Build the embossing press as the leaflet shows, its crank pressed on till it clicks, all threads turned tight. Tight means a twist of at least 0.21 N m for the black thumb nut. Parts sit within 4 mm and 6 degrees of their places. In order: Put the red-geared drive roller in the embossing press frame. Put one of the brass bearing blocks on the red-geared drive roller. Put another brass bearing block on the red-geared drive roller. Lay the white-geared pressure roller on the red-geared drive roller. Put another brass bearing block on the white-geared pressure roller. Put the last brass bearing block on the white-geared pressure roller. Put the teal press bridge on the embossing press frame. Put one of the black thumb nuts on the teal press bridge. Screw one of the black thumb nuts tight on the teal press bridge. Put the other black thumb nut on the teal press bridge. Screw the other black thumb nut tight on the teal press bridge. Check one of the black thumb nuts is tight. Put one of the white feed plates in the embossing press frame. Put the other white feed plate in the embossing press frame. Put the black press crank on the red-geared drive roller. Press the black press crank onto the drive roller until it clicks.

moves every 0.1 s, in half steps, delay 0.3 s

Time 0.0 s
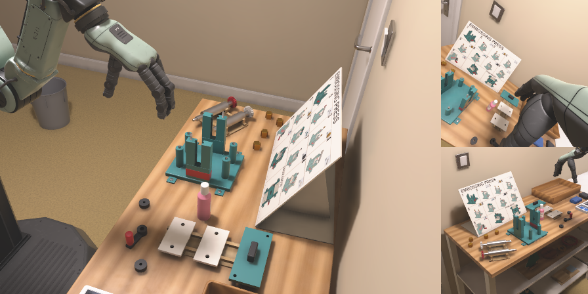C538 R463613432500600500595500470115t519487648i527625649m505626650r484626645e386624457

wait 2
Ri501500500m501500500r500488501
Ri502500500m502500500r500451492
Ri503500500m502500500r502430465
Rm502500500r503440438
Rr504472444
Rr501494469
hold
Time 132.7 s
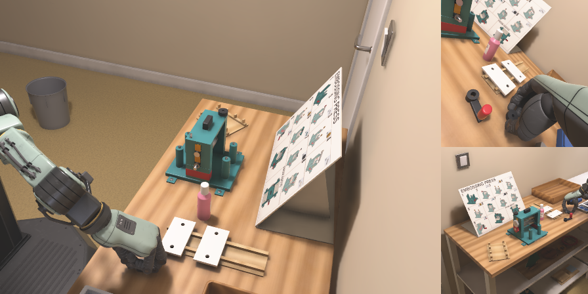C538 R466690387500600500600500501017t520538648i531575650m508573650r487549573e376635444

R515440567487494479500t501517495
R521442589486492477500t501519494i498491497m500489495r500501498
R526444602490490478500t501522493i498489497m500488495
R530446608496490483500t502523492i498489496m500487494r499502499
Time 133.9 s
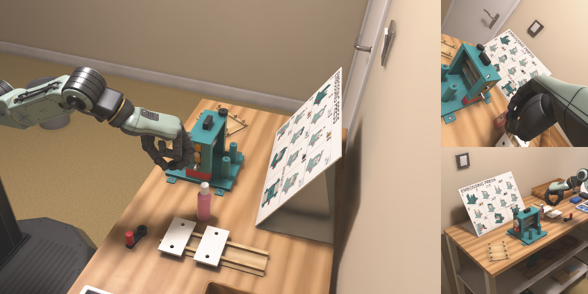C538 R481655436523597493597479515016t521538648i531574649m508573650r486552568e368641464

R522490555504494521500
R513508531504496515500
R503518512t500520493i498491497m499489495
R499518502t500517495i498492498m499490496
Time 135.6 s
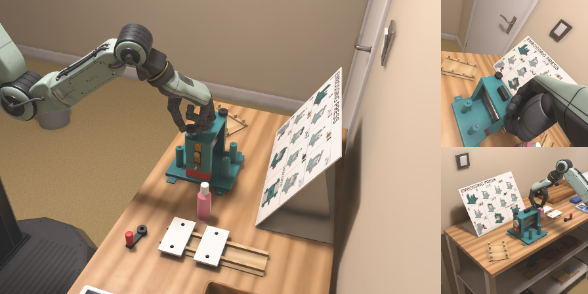C538 R489650461501600500597499522017t520538648i530575650m507573650r486552568e387635465

R500512500t499515496
R500508500
R500504500500502500500
R500502500500514500500t499518495i499491498m500490496
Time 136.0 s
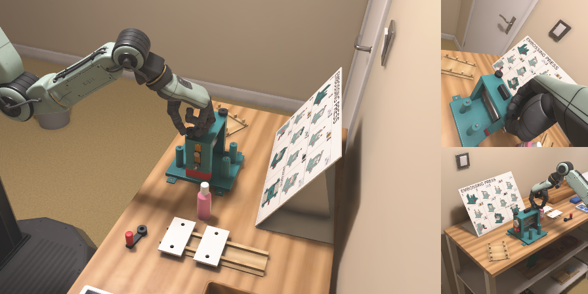C538 R489652461503600499598497522017t520538648i530575650m507573650r486552568e385636465

R500502500500530500500t499516495i499493498m500491496
R500502500500546500500t500518495i499492498m500490496
R500502500500556500500t501521493i498491497m500489495
R500502500500550500500t501523492i498490496m500487494
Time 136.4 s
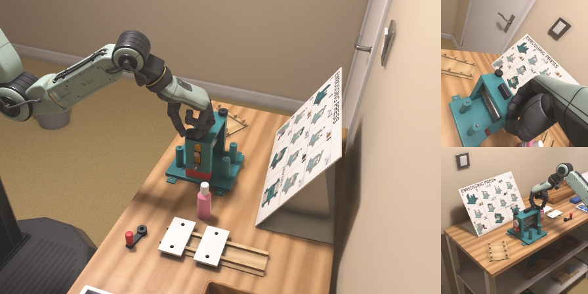C538 R489653461503600499598497517017t519537648i531575650m507573649r486552568e384636466

R500502500498538499500
R498502499498522499500
hold
hold
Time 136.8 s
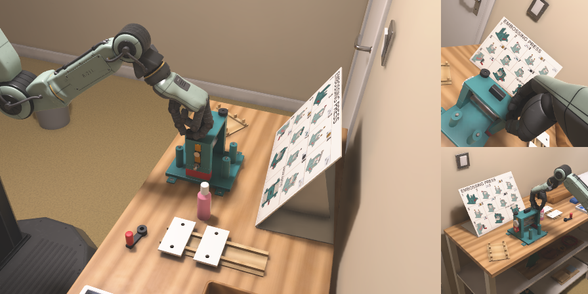C538 R489653461503600499598497481017t519538648i531574649m508573649r486552568e382637470

Rt501517495i499492498m499490496
Rt500506499i500497500m500497499
Rt500499500i500501500m500501500
hold
Rt500499500
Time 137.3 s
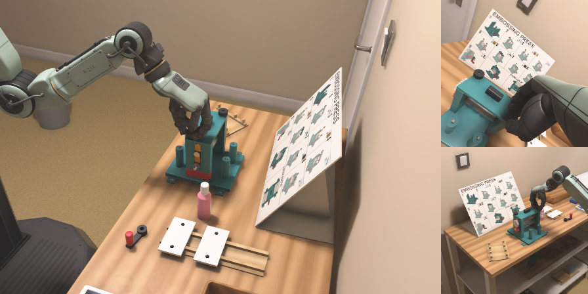C538 R489653461503600498596497471017t519538648i531575649m508573650r486552568e381638471

Ri499501500m500501500
R500500500t500497500i499503500m500503500
Rt500493500i500508500m500510500r500498503
Rt500489500i500513500m500513500r501497507
Rm500511500r501497508
Rt500494500i500505500r501499507
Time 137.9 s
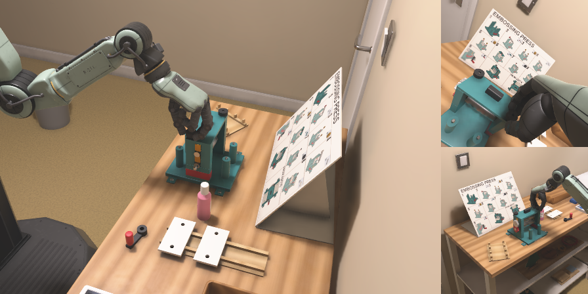C538 R488653461503600498596497471024t519534648i531579650m508576650r486552568e381638471

Ri500499500r500500505
Ri500499500
Rr500500502
hold
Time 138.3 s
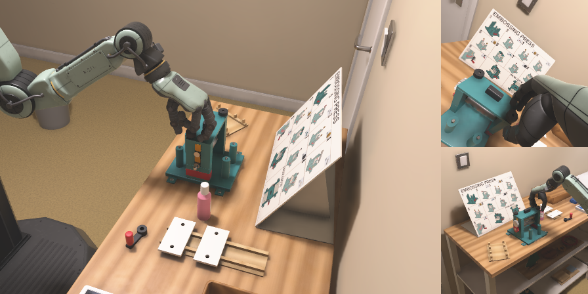C538 R489653461503600498596497471046t519524649i531590650m508589650r487549577e381638471

hold
R506500470503500503500
R515498445504500506500
R531500457504500506500
R544500488
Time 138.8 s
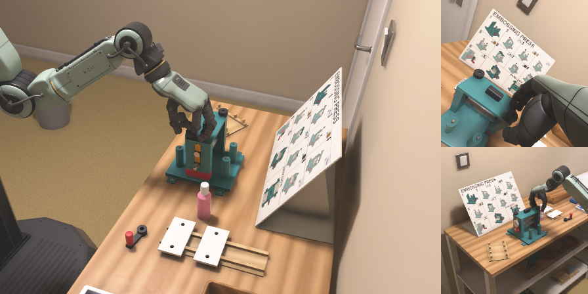C538 R489653461502600498596497472046t519523649i531589650m508589650r487549579e381638471

R520500515
R487500529
R482498538
R497500542t506499501
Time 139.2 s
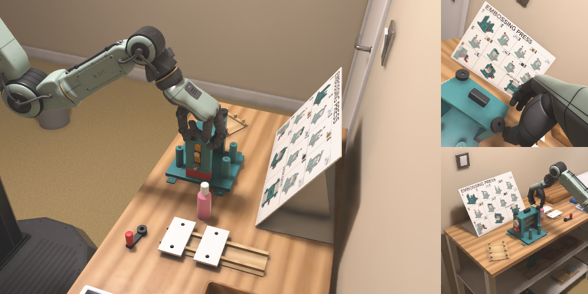C538 R495653454499600501596501471046t519523649i531589650m508589650r487549579e389634468

R519500536
R537500526t507504500
R542500503t506507499
R538500482t503508499
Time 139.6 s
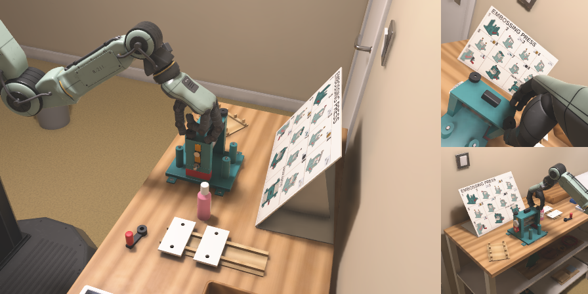C538 R493653461499600500596501472051t516519649i531589650m508589650r487549579e388635470

R519500465t500505499
R503498458t497503500
R481500464t496501500
R464502478t494498501
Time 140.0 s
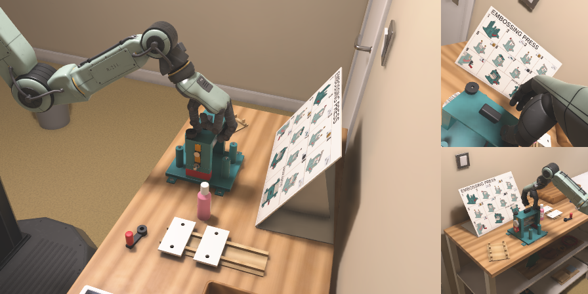C538 R502653461499600500596501471045t524525648i531589650m508589650r487549579e394632470

R457504499t495495501
R459504520t496491501
R474504537t500489501
R495502543500500500500t504489501
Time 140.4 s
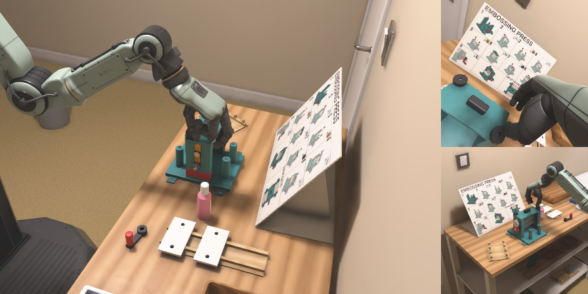C538 R497653454499600500596501471037t520533647i531589650m508589650r487549579e392633468

R516502539t507493501
R533500529t508499501
R540500508t507504501
R540500487t504507500
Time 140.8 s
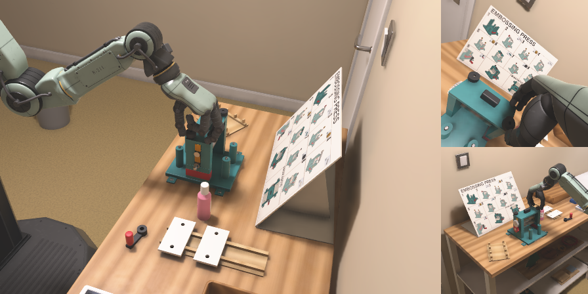C538 R493653461499600500596501471052t514518648i531589650m508589650r487549579e387635470

R525500467t501508500
R505498457t498508499
R482500460t494506499
R464502472t491501499
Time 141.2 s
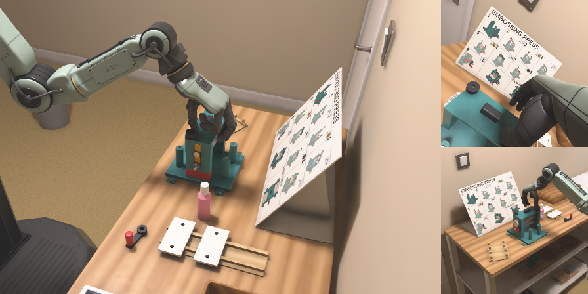C538 R501653462499600500596501471052t525518649i531589650m508589650r487549579e393633471

R455504494t491496500
R456504516t493491501
R473504534t498489502
R491502542t501490502
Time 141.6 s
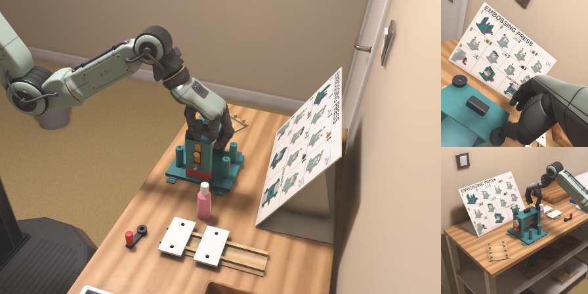C538 R499653455500600500596501471037t523532647i531589650m508589650r487549579e392633468

R513502540t505493501
R530502532t508498501
R539500510t508503500
R541500489t506508500
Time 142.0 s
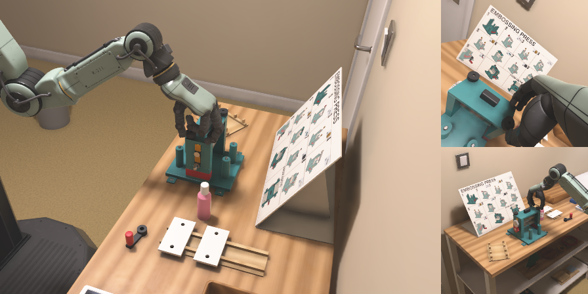C538 R493653460499600500596501471050t512519649i531589650m508589650r487549579e387635470

R530498469t503511499
R512498457t499512499
R485500459t494509499
R465502470t492503500
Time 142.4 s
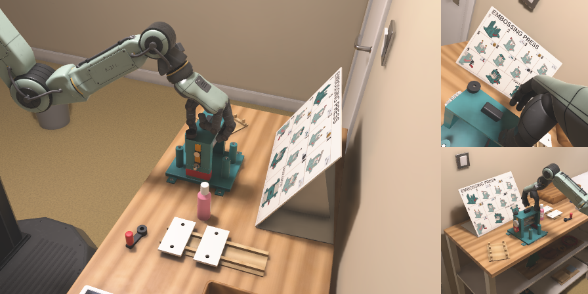C538 R501653462499600500596501471054t524516649i531589650m508589650r487549579e393633471

R456504490t492498500
R458504512t494493501
R471504533t498491501
R488502543t501490501
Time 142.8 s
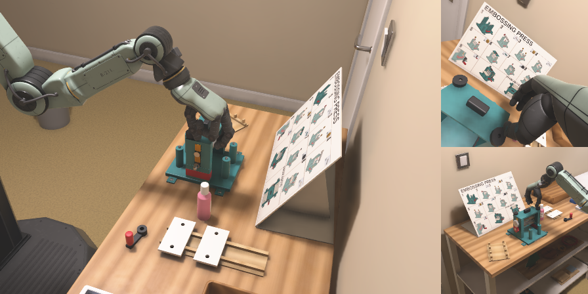C538 R498653454500600500596501471037t521533647i531589650m508589650r487549579e392633468

R509502541t506491501
R526500535t509497501
R536500524t510502501
R529502513t507507500
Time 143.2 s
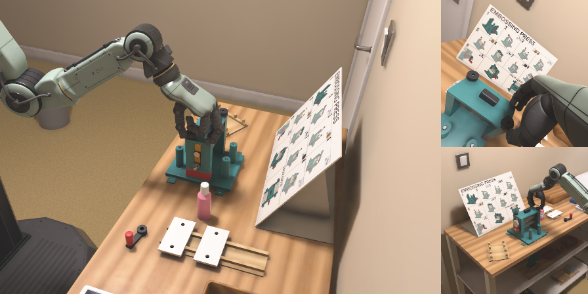C538 R493653460499600500596501471049t511521648i531589650m508589650r487549579e387635470

R491500511t504508500
R449498509t499504500
R447498462
R472500418t497501500m500497500
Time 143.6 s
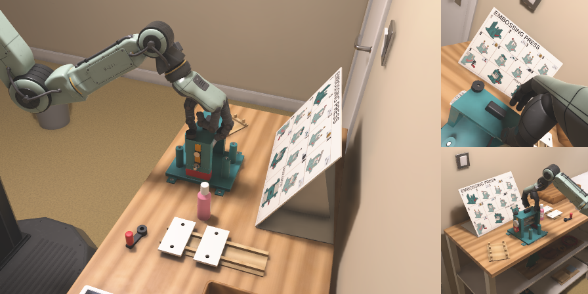C538 R499654465499600500596501471049t522520649i531589650m508589650r487549579e392633471

R515502435m500499500
R542504479
R523502512
R490498528
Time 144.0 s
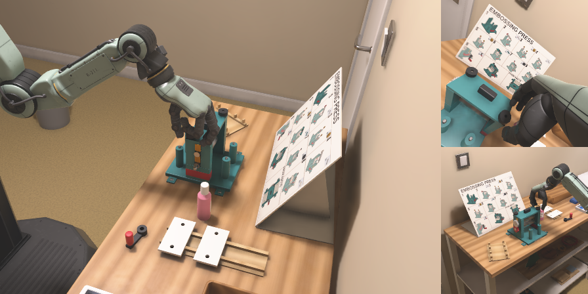C538 R490653455500600500596500471046t520523649i531589650m508589650r487549579e385636469

R480496537
R492498540t506499500
R514500534t507500500
R529502530t507502500
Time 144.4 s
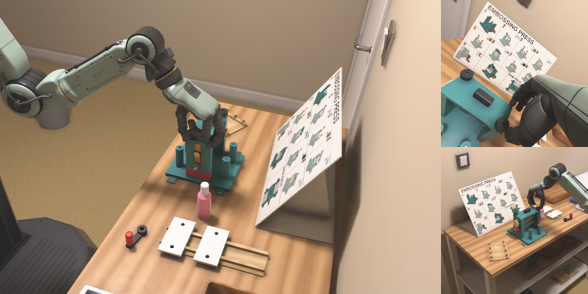C538 R493654457499600500596501471046t514524649i531589650m508589650r487549579e388635469

R535500519t506506500
R528500512t504509499
R488500512t501506499
R450500509t498501500
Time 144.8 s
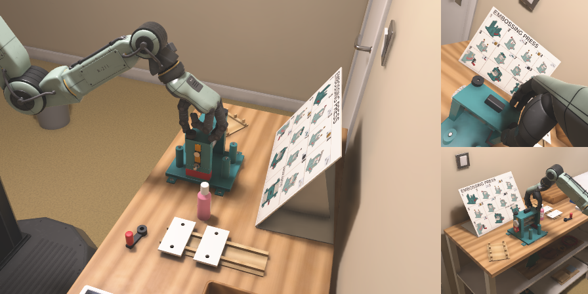C538 R496654463499600500596501472052t521518649i531589650m508588650r487549579e389635471

R448498463t497499500
R472502418
R514502432t498499500
R540502478
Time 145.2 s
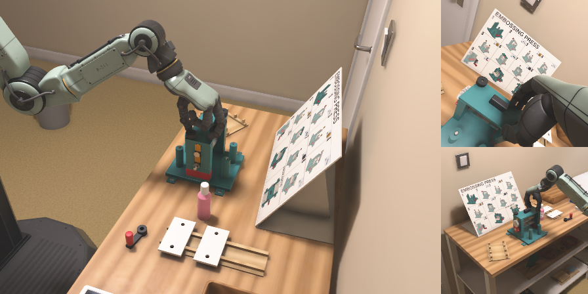C538 R492654465500600500596500472045t522525648i531589650m508590650r487549579e387635472

R521500513
R490498528
R482498536
R492500538t505499501
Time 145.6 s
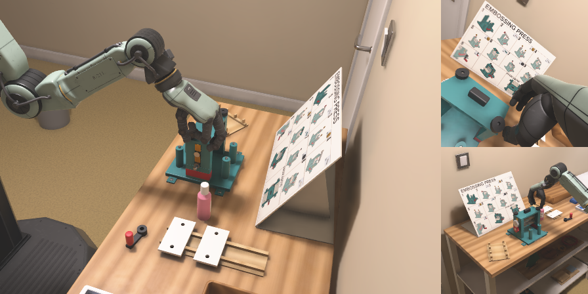C538 R495654454499600501596501471046t519524648i531589650m508589650r487549579e388635468

R513500536t507500501i500499500
R529502530t508502500
R535500519t507506500
R529500513t504509499
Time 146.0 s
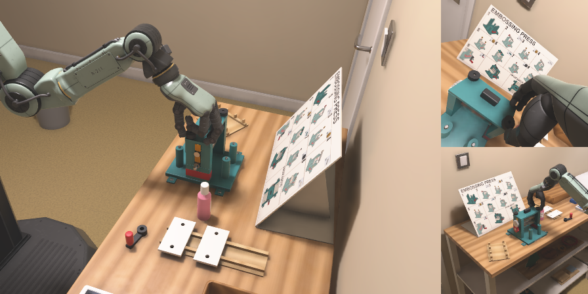C538 R493654460499600500596501472050t515520649i531589650m508589650r487549579e387636470

R497500512t501507499
R460500513t498502500
R449498493t497499500
R453500471t497498500
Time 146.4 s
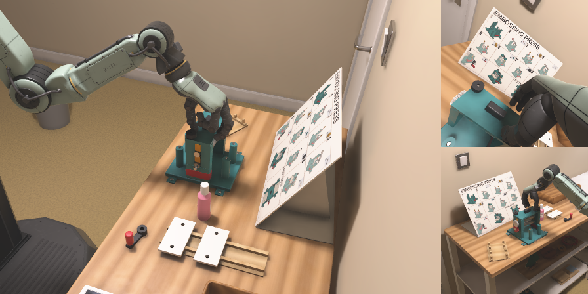C538 R499654465499600500596501471045t523524649i531589650m508589650r487549579e392633471

R477500473
R494502489t499499500
hold
hold
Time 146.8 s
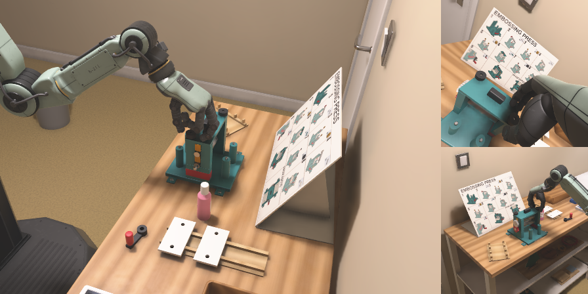C538 R489653462500600500596500471045t520524648i531589650m508589650r487549579e384637471

hold
hold
R501498498500480500500t500503500i500497500m500497500
R501498498498458499500i500499500m500498500
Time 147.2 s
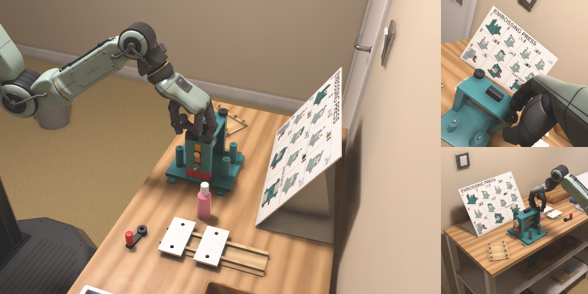C538 R489654461499600500596501471046t520524648i531589650m508589650r487549579e384637471

R501498498500442500500t500511498i499495499m500495498r500500498
R500498500500432500500t500501500i500499500m500499500r500500501
R500498500501426498500t500506499i500496500m500496499r500500499
R498502499502424501500t500495501i500501501m500501501r500500501
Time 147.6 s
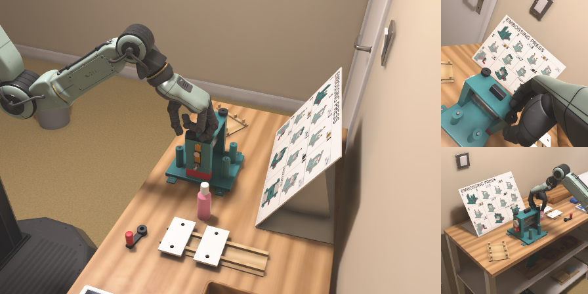C538 R489653461499600499600500492041t520526648i531587650m508587650r487549579e384637469

R501500498502422501500t500497501
R500500500502420501500i500502500
R499502502502420501500i501502500
R499502502499420502500
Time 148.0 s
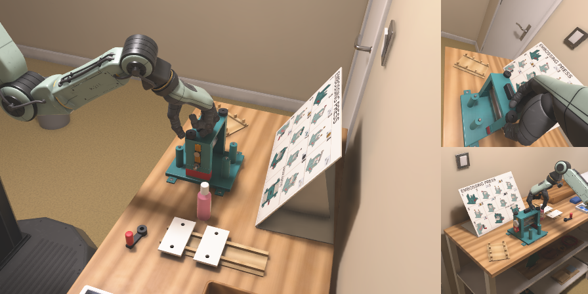C538 R489653461500600499588500547036t520529648i530584650m508584649r487549579e389634463

R499500502499430502500m501504501
R499502506501442503500m501507502
R499504508501464503500m501509502
R499504508499484502500m502511503
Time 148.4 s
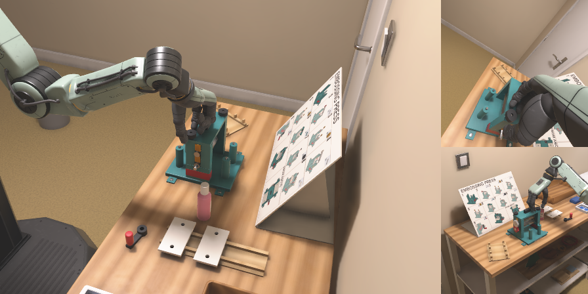C538 R489653460501600500546500589037t520527649i531586650m507580648r487549579e401627456

Rm502513503
Rm501514503
Rt500502500m500505502
Rt500505500i500496500m499495500
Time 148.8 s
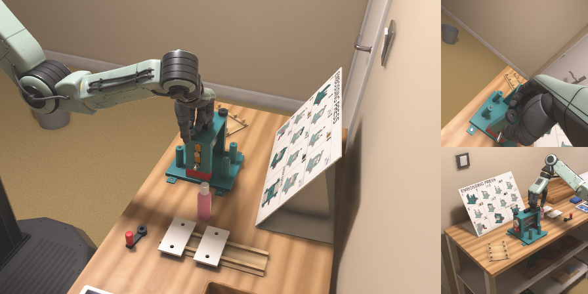C538 R489652460501600501525499597037t520527649i531586650m509580649r487549579e408622454

Rt500506500m499493499
Rt500505500i500495500m499491498
Rt500505500i500495500m499492499
Rt500504500i500495500
